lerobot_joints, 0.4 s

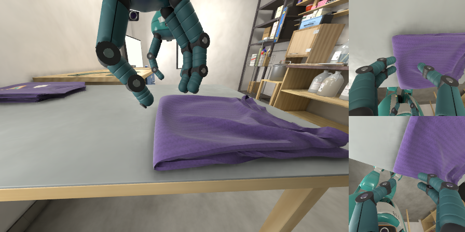R joints 152 22 -102 101 126 -74 140, 328 71 112, -3 -23 -97, 72 -68 14, 45, tips 0 -32 146, 12 31 146, -12 31 147. L joints 117 59 -79 91 -69 88 -18, 519 120 114, -15 -10 -98, 26 -96 6, 45, tips 0 32 145, 12 -31 147, -12 -31 147. Torso joints 385. Base. Head 15 25. Camera 184 24 142, 88 23 -42, 26 -97 0
{"right_j1.pos": 151.8, "right_j2.pos": 21.5, "right_j3.pos": -101.8, "right_j4.pos": 101.4, "right_j5.pos": 126.5, "right_j6.pos": -74.3, "right_j7.pos": 140.1, "right_grip.pos": 36, "right_thumb_x.pos": 0.0, "right_thumb_y.pos": -31.7, "right_thumb_z.pos": 145.6, "right_index_x.pos": 11.5, "right_index_y.pos": 30.9, "right_index_z.pos": 146.5, "right_middle_x.pos": -11.5, "right_middle_y.pos": 30.6, "right_middle_z.pos": 146.6, "left_j1.pos": 117.4, "left_j2.pos": 58.7, "left_j3.pos": -79.4, "left_j4.pos": 90.5, "left_j5.pos": -69.5, "left_j6.pos": 88.4, "left_j7.pos": -17.9, "left_grip.pos": 36, "left_thumb_x.pos": 0.0, "left_thumb_y.pos": 31.8, "left_thumb_z.pos": 145.4, "left_index_x.pos": 11.5, "left_index_y.pos": -30.7, "left_index_z.pos": 146.8, "left_middle_x.pos": -11.5, "left_middle_y.pos": -30.6, "left_middle_z.pos": 146.9, "t1.pos": 384.9, "forward.pos": 0.0, "left.pos": 0.0, "turn_left.pos": 0.0, "pan.pos": 14.9, "tilt.pos": 24.9}

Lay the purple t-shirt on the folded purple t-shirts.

{"right_j1.pos": 152.2, "right_j2.pos": 18.4, "right_j3.pos": -104.5, "right_j4.pos": 96.6, "right_j5.pos": 132.3, "right_j6.pos": -73.3, "right_j7.pos": 152.1, "right_grip.pos": 36, "right_thumb_x.pos": 0.0, "right_thumb_y.pos": -31.3, "right_thumb_z.pos": 145.6, "right_index_x.pos": 11.5, "right_index_y.pos": 30.5, "right_index_z.pos": 146.4, "right_middle_x.pos": -11.5, "right_middle_y.pos": 30.2, "right_middle_z.pos": 146.5, "left_j1.pos": 115.7, "left_j2.pos": 60.8, "left_j3.pos": -79.3, "left_j4.pos": 92.0, "left_j5.pos": -69.1, "left_j6.pos": 87.8, "left_j7.pos": -19.5, "left_grip.pos": 36, "left_thumb_x.pos": 0.0, "left_thumb_y.pos": 31.4, "left_thumb_z.pos": 145.4, "left_index_x.pos": 11.5, "left_index_y.pos": -30.3, "left_index_z.pos": 146.7, "left_middle_x.pos": -11.5, "left_middle_y.pos": -30.2, "left_middle_z.pos": 146.8, "t1.pos": 385.0, "forward.pos": -0.1, "left.pos": 0.0, "turn_left.pos": 0.0, "pan.pos": 14.9, "tilt.pos": 24.9}
